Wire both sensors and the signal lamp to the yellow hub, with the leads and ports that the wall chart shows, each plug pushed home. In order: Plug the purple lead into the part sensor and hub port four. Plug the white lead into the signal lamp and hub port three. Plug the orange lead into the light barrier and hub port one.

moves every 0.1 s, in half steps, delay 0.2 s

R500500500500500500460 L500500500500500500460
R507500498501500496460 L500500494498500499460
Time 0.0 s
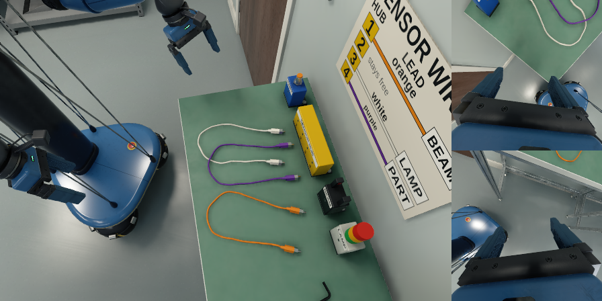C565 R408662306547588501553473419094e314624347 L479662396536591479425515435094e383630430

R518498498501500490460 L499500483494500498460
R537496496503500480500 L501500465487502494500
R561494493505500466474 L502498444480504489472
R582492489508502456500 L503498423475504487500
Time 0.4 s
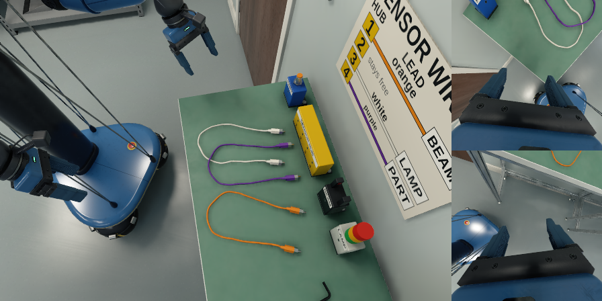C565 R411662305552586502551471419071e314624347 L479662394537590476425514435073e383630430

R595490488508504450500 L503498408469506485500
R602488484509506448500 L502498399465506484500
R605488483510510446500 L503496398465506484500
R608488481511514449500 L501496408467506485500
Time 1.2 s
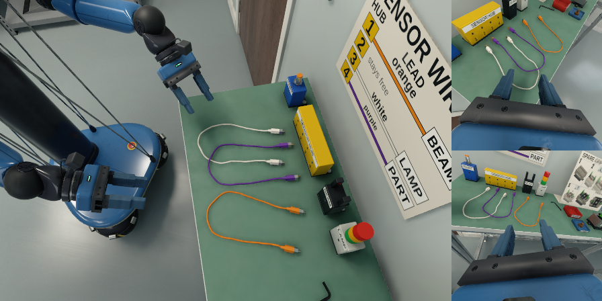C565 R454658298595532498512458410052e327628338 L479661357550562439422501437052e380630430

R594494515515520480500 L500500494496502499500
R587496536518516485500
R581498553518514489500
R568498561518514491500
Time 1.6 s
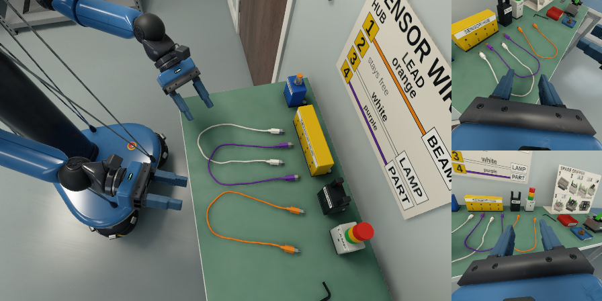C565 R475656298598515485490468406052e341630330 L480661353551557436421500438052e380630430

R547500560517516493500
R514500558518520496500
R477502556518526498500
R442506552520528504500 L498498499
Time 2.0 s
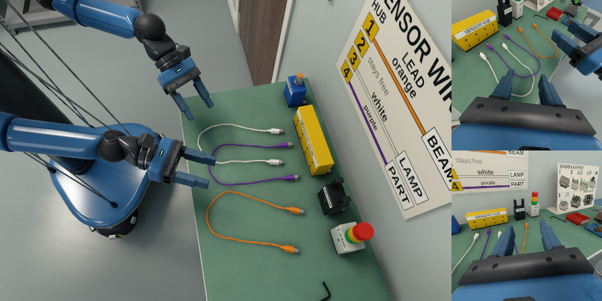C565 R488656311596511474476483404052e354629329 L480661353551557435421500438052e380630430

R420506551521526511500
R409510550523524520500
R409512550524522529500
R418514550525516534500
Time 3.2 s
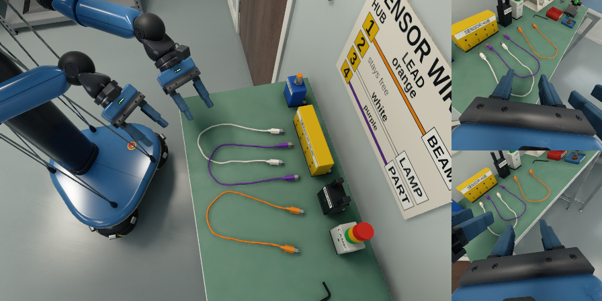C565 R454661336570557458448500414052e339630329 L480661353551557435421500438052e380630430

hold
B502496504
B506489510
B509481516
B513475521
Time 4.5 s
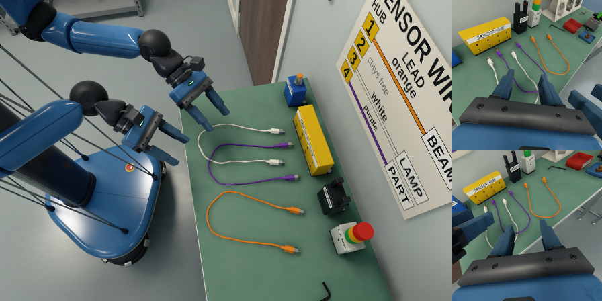C565 R471661324578557474468500405052e358630295 L492661345563557448437500423052e379630401

B533440553
B533440554
B533441552
B532443551
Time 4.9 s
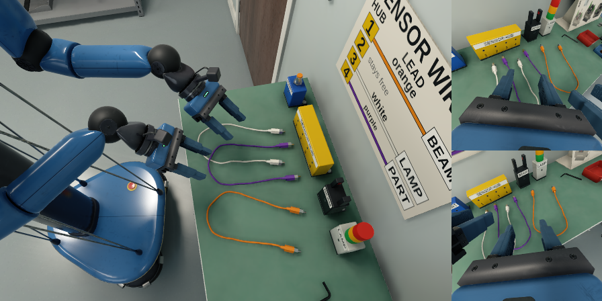C565 R486661315581557487484500401052e379630269 L504661340571557459450500413052e382630378

B530445549
B528448546
B526452543
B523457538
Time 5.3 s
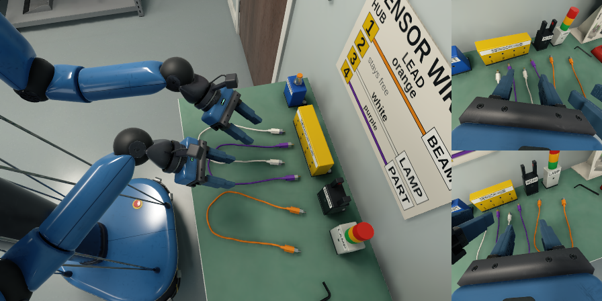C565 R501661311582557500500500400052e403630249 L515661338576557471464500407052e389630356

B520462533
B517467529
B513474523
B509481517
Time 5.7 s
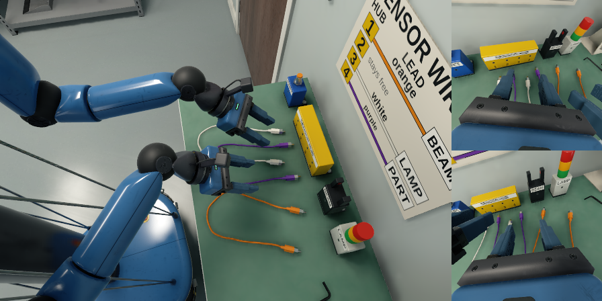C565 R513661309581557509511500401052e424630235 L523661338579557480475500403052e397630340

B506488511
R495498503
hold
hold
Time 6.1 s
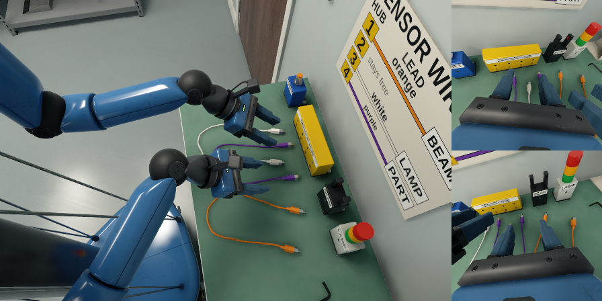C565 R517661309581557513516500401052e434630230 L526661338580557483480500402052e400630333

hold
hold
hold
R508506501500500500494 L506508502500498500494
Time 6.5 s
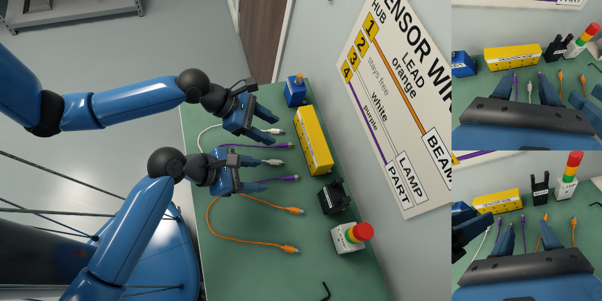C565 R516661310581557513516500401052e434630230 L526661339580557483480500402052e400630333

R515512507 L508520507500496500500
R527522515 L515536513500492500500
R538534519 L523550518500488500500
R549544525 L528558518502486501500
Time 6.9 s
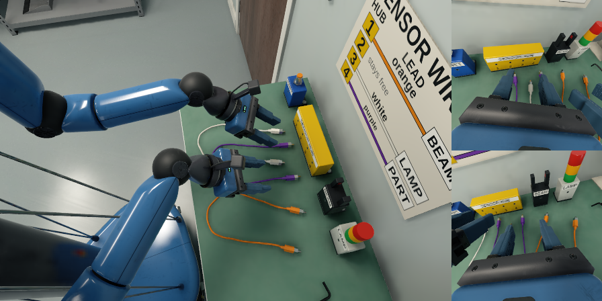C565 R519663310581557513515500401048e434630231 L527664339581557485482500402048e401630333

R557550525 L527554515502486501500
R553546524 L519540513500490500500
R542538520 L509524510500494500500
R527524513 L503510505
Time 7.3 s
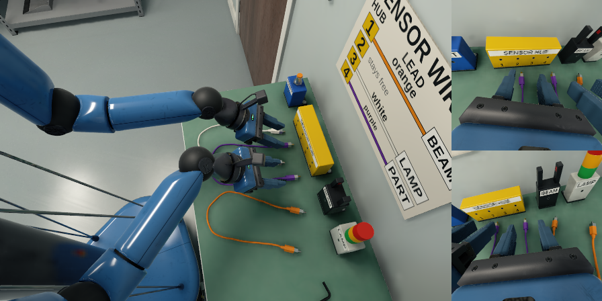C565 R531673315581557512515500401046e439629240 L533676343582557493492500400046e407629334

R516514510
R507506504
hold
hold
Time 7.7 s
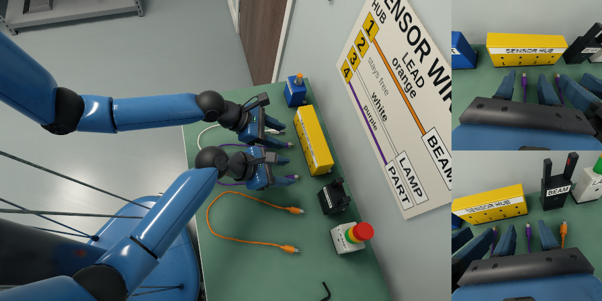C565 R536678318581557513515500401046e444628246 L534678344582557495493500400046e409629334

hold
R504508501500500500488 L504508499500498500488
R509516503 L510518501
R516528503 L516528501500496500500
R518536504499500502500 L519536500500494500500
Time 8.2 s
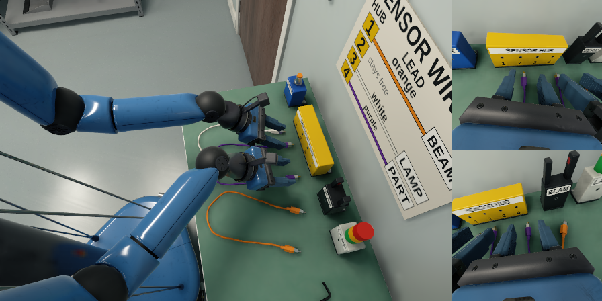C565 R537679318581557513515500401046e445628247 L534679344582557495494500400046e409629334

R515536505 L515536499
R511528504 L513530500500498500500
R504518499 L506520500
R500510500 L500510500
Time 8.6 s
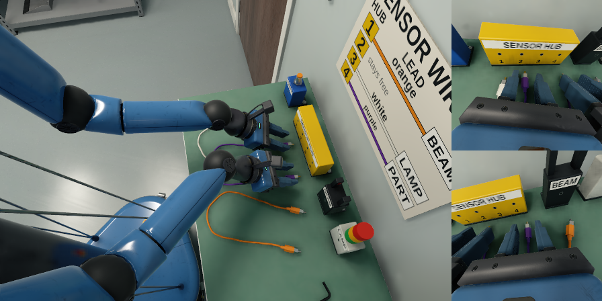C565 R540686319581558512515500401034e448627251 L538686344582557497497500400034e415628335

L498504499
hold
L500500500
R500500500500500500466 L500500500500500500466
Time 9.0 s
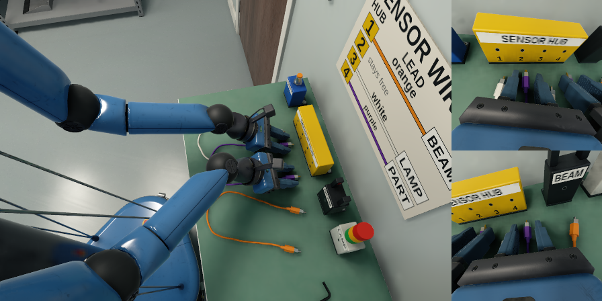C565 R541689319581558512515500401034e450626252 L539690344582557498497500400034e417627335

hold
hold
hold
hold
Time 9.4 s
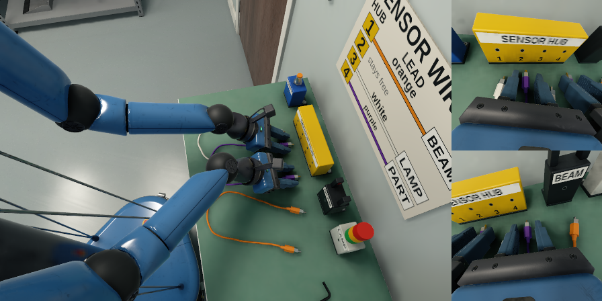C565 R541689319581558512515500401034e450626252 L539690344582557498497500400034e417627335

hold
hold
hold
hold
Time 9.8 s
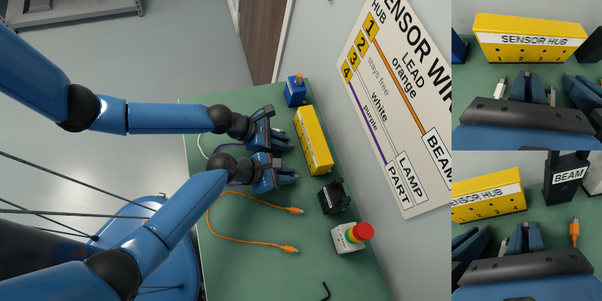C565 R541689319581558512515500401014e450626252 L539690344582557498497500400014e417627335

hold
R501498498 L496494499
R500494500 L494486500
R498488499 L489474501
R496484499 L484464505500498500500
R496480501 L482464521500496500500
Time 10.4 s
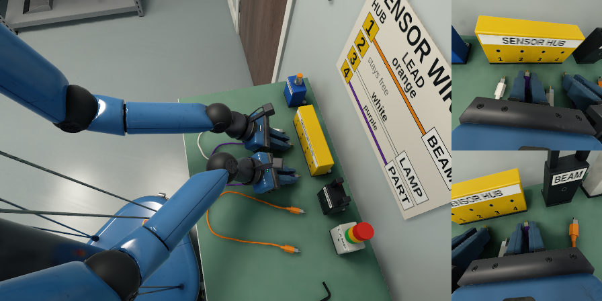C565 R541689319581558512515500401014e449626252 L538688344582557498497500400014e416628335

R497476503 L483470543500492500500
R500476506500498500500 L488480568500488500500
R503478509 L490492585499486502500
R507480511500498500500 L493498597499486502500
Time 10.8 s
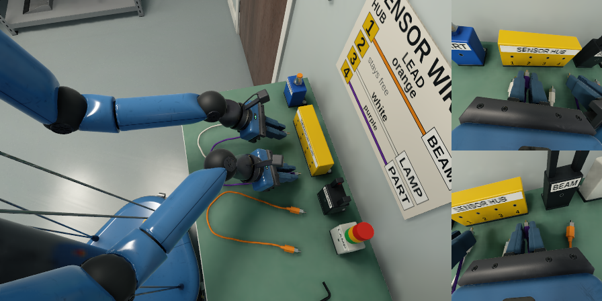C565 R540684320581558513516500401014e448627251 L534680351582558502502500400014e410629335

R508484513 L492500599500486500500
R508488513500498500500 L493500590500486500500
R506494513 L494500574502486501500
R507496511 L495500553502490501500
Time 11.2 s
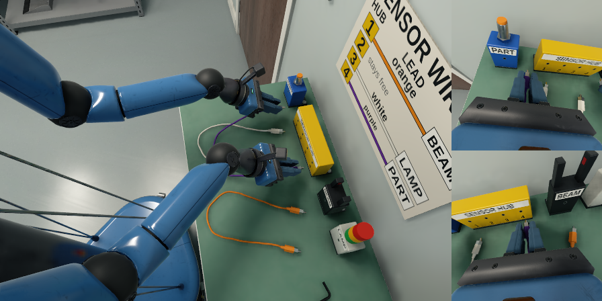C565 R542680322580558514517500401014e449626251 L533680372581558510512499401014e412628338

R506498508500498500500 L497498533500494500500
L499498515
hold
L498500499
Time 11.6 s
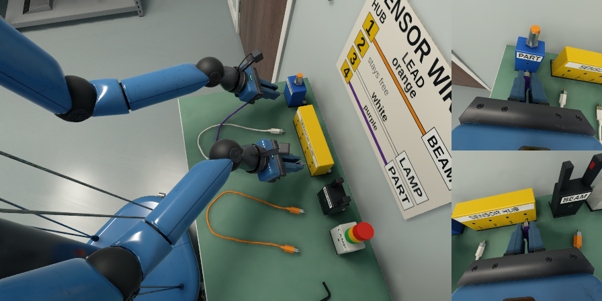C565 R543680325580558515519500402014e450626253 L532680383580558515519500402014e415627341

hold
hold
hold
R506500502 L506500500
R512500502499500502500 L513500500502502501500
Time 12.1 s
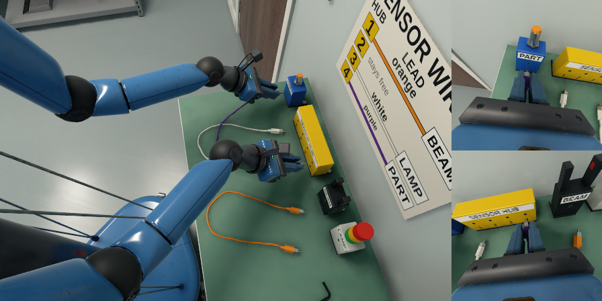C565 R543680324580558515519500402014e450626253 L532680383580558515519500402014e415627341

R516500503 L518498502
R518502504 L520498503500502500500
R518502504 L518498504
R518498504 L516500503
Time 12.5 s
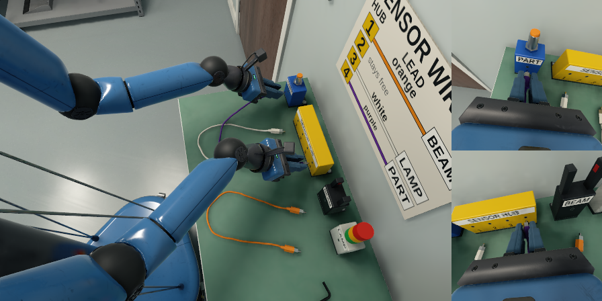C565 R546680325580559515519500402014e452625255 L535680383580558515518500402014e417627342

R514498503 L516498503
R518498504 L518498504
R520498504 L521498505
R521498505 L524498504
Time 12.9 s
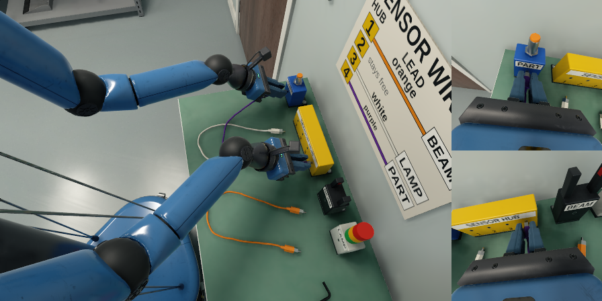C565 R548680326579559515519500402014e454624257 L538680383580559514517500402014e420626343

R525498506 L526498504501500498500
R527498507 L528498505
R523498506 L524498504
R523498506503498497500 L526498504
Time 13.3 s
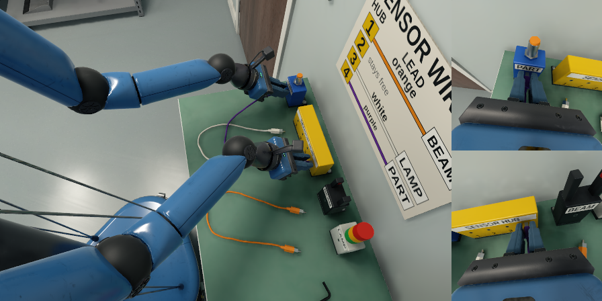C565 R550680326579560514519499402014e456623258 L539680384579560514517500402014e423625344

hold
hold
R514498503 L514498503
R506498502 L504498499
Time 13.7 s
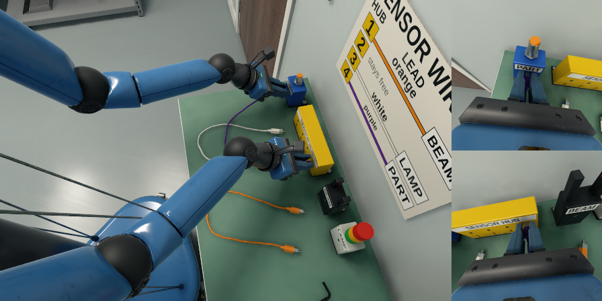C565 R550680326578560515519500402014e456623258 L539680384579560514518500402014e424625344

R500498500 L501498498
R496498499 L497498497
hold
hold
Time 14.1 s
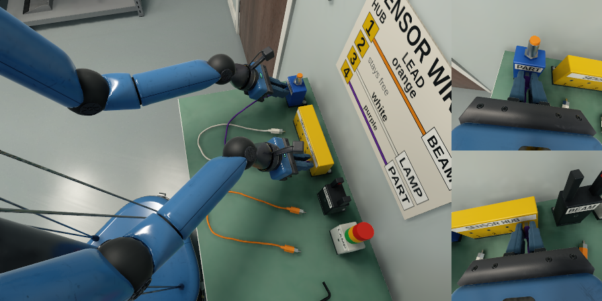C565 R550680326579559516519500402014e455624257 L539680384580559514518500402014e422625344

R499498497501500498516 L499498497500502500516
hold
R498498499 L499498497500500500500
hold
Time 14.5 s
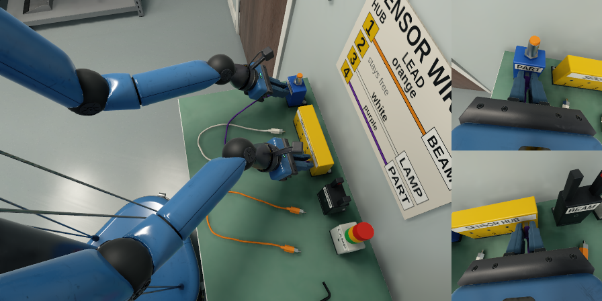C565 R550680326580558516519500402014e455624256 L539680384580559514517500401014e421625344

hold
hold
hold
R502500501
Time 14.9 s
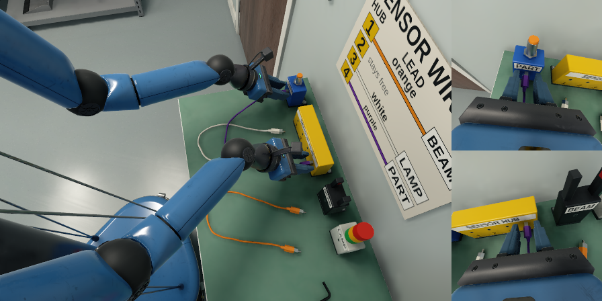C565 R549680326580558516519500402030e454624256 L539680383580558514517500402030e421625343

L502500501
hold
R499496497 L500496500
R494490498 L496492499
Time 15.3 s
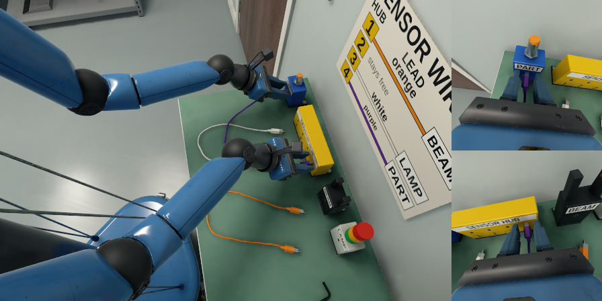C565 R550680326580558516519500402030e454624257 L539680384580559514517500402030e421625344

R488482498499500502516 L492488497500500500516
R475474498500502500500 L485478495
R464472501500504500500 L479472489500504500500
R449484506498510499500 L475476473500510500500
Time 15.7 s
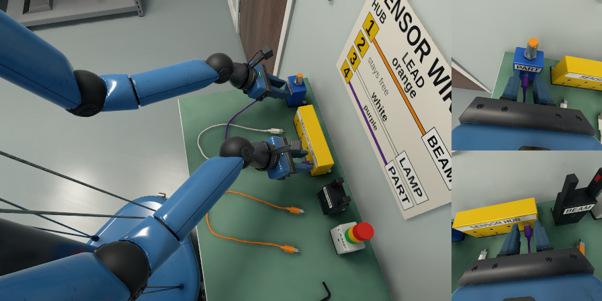C565 R548677325579559516519500402030e453625255 L538678383580559514517500401031e420626343

R437500513499514497500 L477486454499516497500
R432512519501516498500 L480502434499526497500
R436520521500518500500 L482514420501534498500
R452518518500514500500 L484518421501534498500
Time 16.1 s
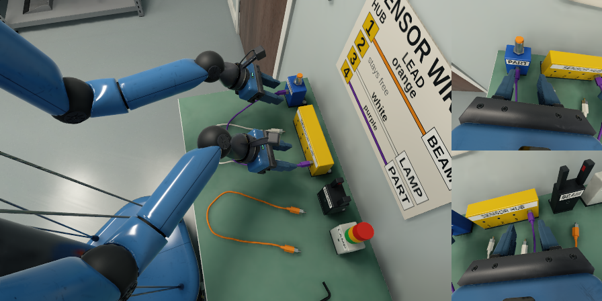C565 R535675327581558509511500401046e448626254 L533674375581558506508500400046e414628340

R471512511500508500500 L488518430499530497500
R486506504500504500500 L490514448498522499500
L494508468500514500500
L497502484
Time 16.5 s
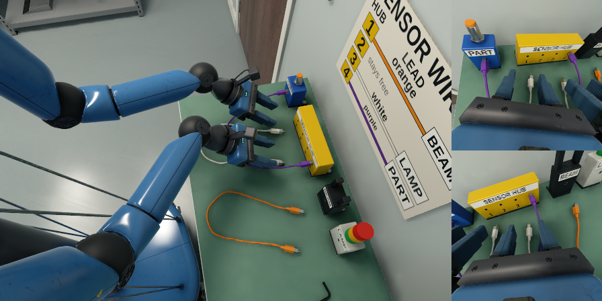C565 R526678331582558502502500400046e447625259 L529678359581557487484500401046e409629338

hold
L500500500
hold
hold
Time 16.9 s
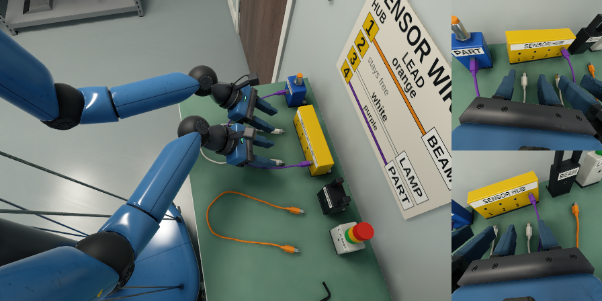C565 R526678331582558501502500400046e447625259 L528678356581557484480500402046e408629337

hold
R500498500500500500479 L500498500500500500488
hold
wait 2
R500500500
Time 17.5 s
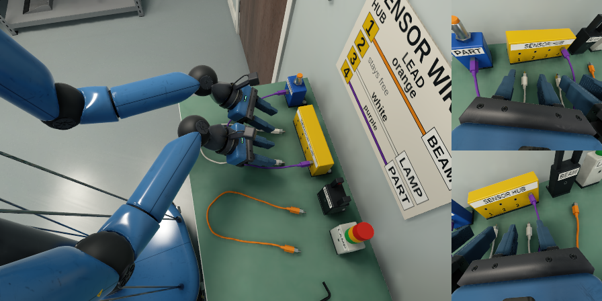C565 R526678331582558501502500400034e447625259 L528678356580557483480500402046e408629337

hold
R502504501 L503504499
R506510500500502500500 L507512498
R513522500500504500500 L511522497
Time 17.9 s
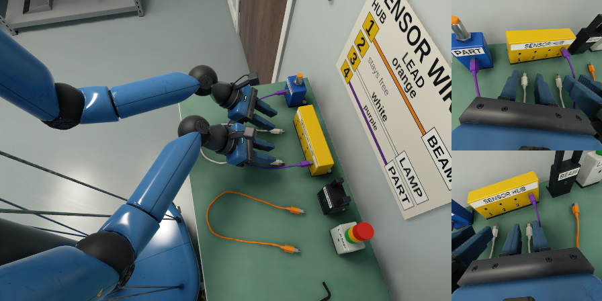C565 R526678331582558501502500400025e447625259 L529678356581557484480500402034e408629337

R517534499500506500500 L518532496499498502500
R519536500 L518538496
R515532501500502500500 L515534499
R508526501 L509524499
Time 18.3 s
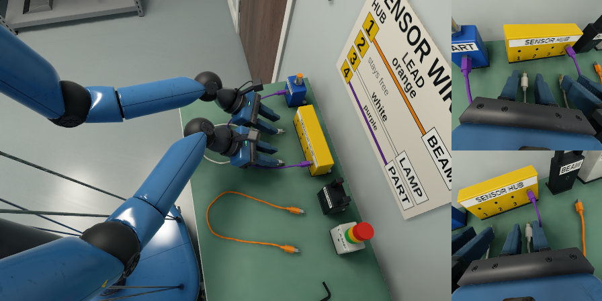C565 R529684331582557499499500400025e449623263 L532684356580557484480500402034e412628338

R503516499 L503514499
R501506498 L498508499
hold
R500500500
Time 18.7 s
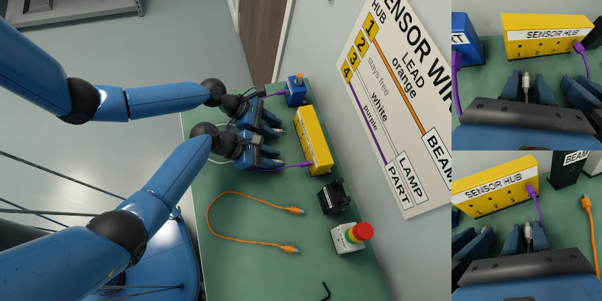C565 R531689331582557498498500400025e452621267 L533690355580558484481500402034e416627339

R500500500500502500475 L500500500500500500466
R500500500
hold
hold
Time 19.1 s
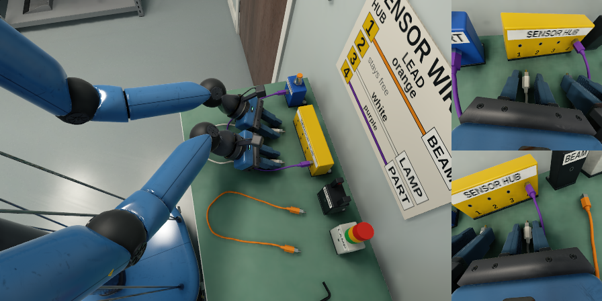C565 R531689331582557498497500400025e452621267 L533690355580557484481500402034e416627339

hold
hold
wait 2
R500492500 L500496500
R500482500 L498490499
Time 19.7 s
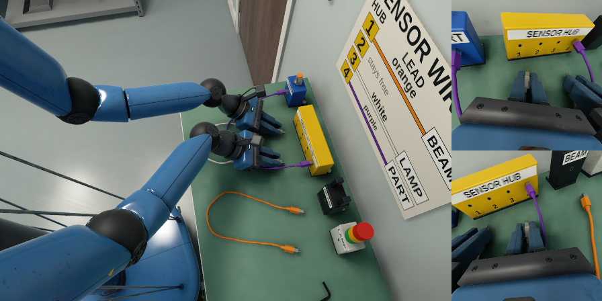C565 R531689331582557498497500400014e452620268 L533690355580557484481500402014e416627339

R501470498500498500500 L496482499
R503458492 L496476499
R508446482500496500500 L496466499500498500500
R517438470500494500500 L497456501
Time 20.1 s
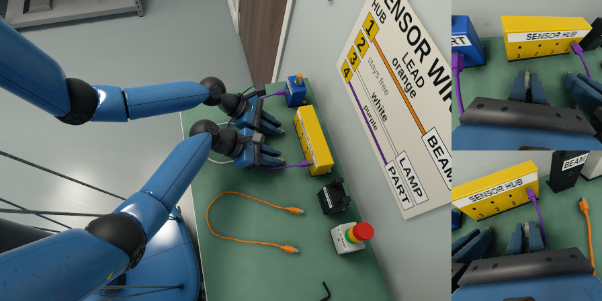C565 R531686331582558498498500400014e451622265 L533687355580558484481500402014e415628339

R525434458501492498500 L501450504500496500500
R532432449501490498500 L504444508500494500500
R536432444501490498500 L509438511500492500500
R536432443498490499500 L512436515500490500500
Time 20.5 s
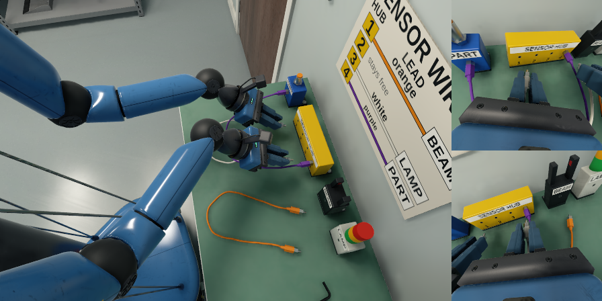C565 R535672325582558502503500400014e448626255 L533678356580558486483500402014e412628338

R534432442498488499500 L512438515501490498500
R534434442501488498500 L512442515501490498500
R530440447501490498500 L511452512500492500500
R525450458500492500500 L508462509500494500500
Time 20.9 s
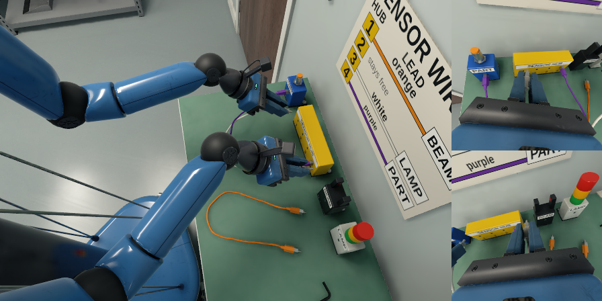C565 R542657312581558509511500401014e445628244 L535665359581557491490500401014e412628338

R518464470500494500500 L506474508500496500500
R512478483498496499500 L504484506500498500500
R507490492
L499498502
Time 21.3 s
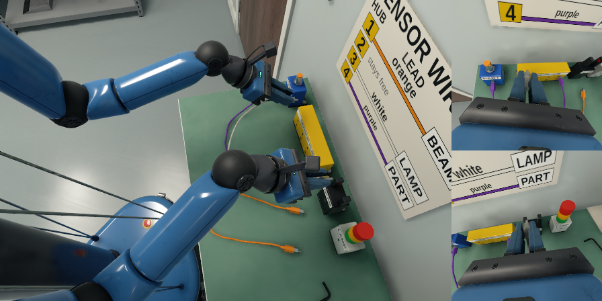C565 R548646302580557515518501402014e443629240 L537656361582557495494500400014e413628338

hold
hold
hold
hold
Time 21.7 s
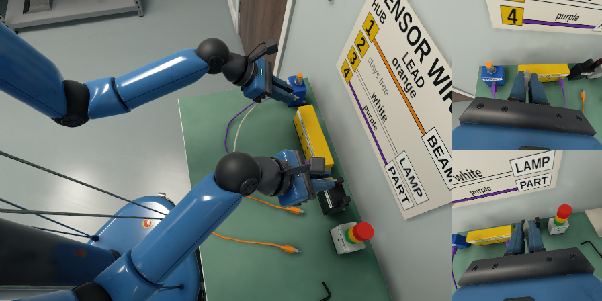C565 R549645301581557515519500402014e444629240 L537655362582557496495500400014e414628338

hold
hold
B499499500
R498498499 B497493500
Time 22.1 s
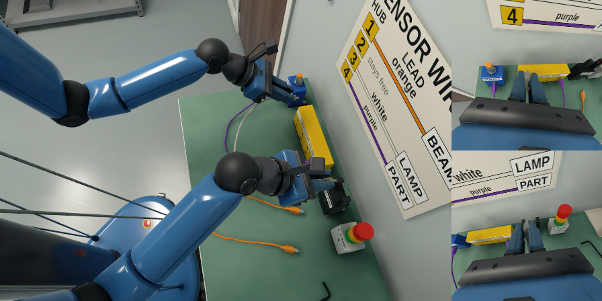C565 R549645301581557515519500402014e444629240 L537655362582557496495500400014e413628338

B493483500
B489473500
B486466499
B484462498
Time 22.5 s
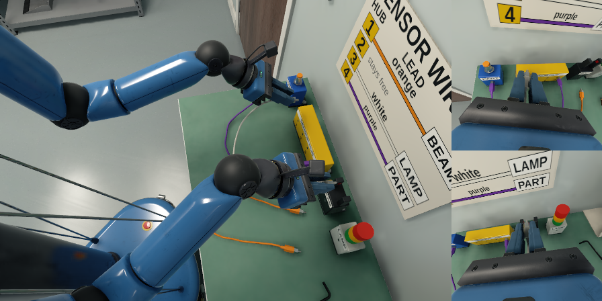C565 R548645299581557515519499402014e443629236 L537656359582557495495499400014e413628334

B484463499
B486468500
R499500508500500500500 B490475499
B494485499
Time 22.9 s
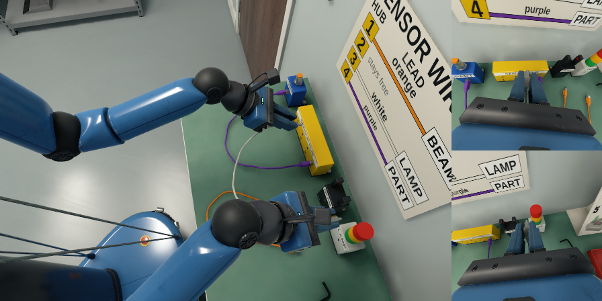C565 R548645279581557515519500402014e443629219 L537655339582557496495500400014e413628317

hold
hold
hold
hold
